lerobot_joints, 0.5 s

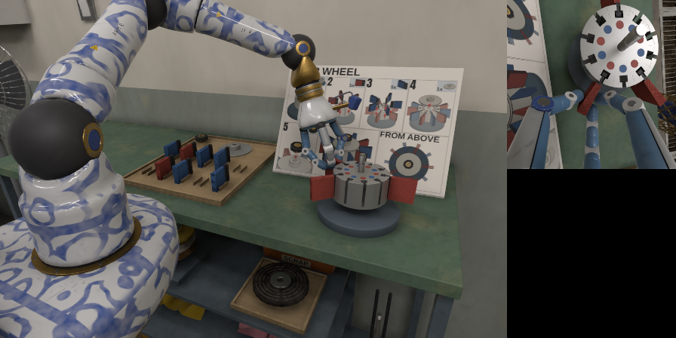R joints -21 57 -66 96 36 54 163, 485 -270 90, -13 -35 -93, -84 54 -9, 16, tips 0 -22 147, 13 6 145, -10 7 145. Torso joints 501. Base. Camera -208 -443 411, 80 42 -43, 45 -89 -5
{"j1.pos": -20.7, "j2.pos": 57.0, "j3.pos": -66.1, "j4.pos": 95.9, "j5.pos": 35.8, "j6.pos": 53.8, "j7.pos": 163.3, "grip.pos": 11, "thumb_x.pos": 0.0, "thumb_y.pos": -22.3, "thumb_z.pos": 146.6, "index_x.pos": 12.5, "index_y.pos": 6.3, "index_z.pos": 144.5, "middle_x.pos": -9.8, "middle_y.pos": 7.0, "middle_z.pos": 145.3, "t1.pos": 500.5, "forward.pos": 0.0, "left.pos": 0.0, "turn_left.pos": 0.0}

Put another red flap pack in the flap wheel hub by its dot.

{"j1.pos": -21.1, "j2.pos": 56.2, "j3.pos": -67.0, "j4.pos": 95.7, "j5.pos": 35.1, "j6.pos": 54.9, "j7.pos": 163.4, "grip.pos": 16, "thumb_x.pos": 0.0, "thumb_y.pos": -20.2, "thumb_z.pos": 146.6, "index_x.pos": 16.2, "index_y.pos": 9.7, "index_z.pos": 146.7, "middle_x.pos": -15.6, "middle_y.pos": 9.9, "middle_z.pos": 146.3, "t1.pos": 500.6, "forward.pos": 0.1, "left.pos": 0.0, "turn_left.pos": 0.0}
